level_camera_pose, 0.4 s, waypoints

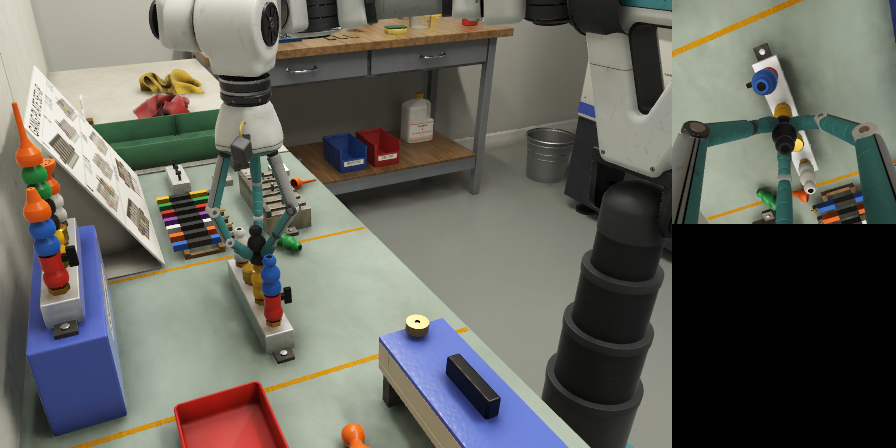R -111 390 668, -1 100 0, -89 -1 46, 14, tips 0 -13 198, 11 6 199, -12 8 199. Base. Camera 510, -1 47 88, 100 1 0
R472598417499600500411499546014t500500500i500500500m500500500 B500500500

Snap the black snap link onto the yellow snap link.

R472603417500600500411500546000t500517494i478487490m522485489 B500501500
